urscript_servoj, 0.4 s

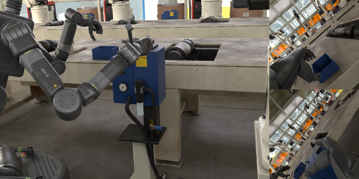R joints 41 41 -4 104 -77 41 -137, 606 -204 866, 10 99 4, 99 -10 3, 96, tips 15 -12 123, 21 106 124, 4 106 125, -13 107 122, -28 104 102. L joints 60 14 -6 123 -18 -107 22, 601 322 840, 36 24 -90, -76 -50 -43, 58, tips 15 -10 124, 21 -83 125, 4 -83 125, -12 -84 122, -27 -86 109. Torso joints 82. Camera 10 -1441 1059, 40 87 -30, 90 -44 -5
servoj([0.7187, 0.7157, -0.0613, 1.8230, -1.3424, 0.7214, -2.3921]) # right
rq_move(0) # right
set_thumb([0.015, -0.012, 0.123]) # right
set_index([0.021, 0.106, 0.124]) # right
set_middle([0.004, 0.106, 0.125]) # right
set_ring([-0.013, 0.107, 0.122]) # right
set_little([-0.028, 0.104, 0.102]) # right
servoj([1.0441, 0.2488, -0.1091, 2.1425, -0.3144, -1.8714, 0.3907]) # left
rq_move(101) # left
set_thumb([0.015, -0.010, 0.124]) # left
set_index([0.021, -0.083, 0.125]) # left
set_middle([0.004, -0.083, 0.125]) # left
set_ring([-0.012, -0.084, 0.122]) # left
set_little([-0.027, -0.086, 0.109]) # left
set_torso([0.082])

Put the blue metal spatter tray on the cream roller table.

halt
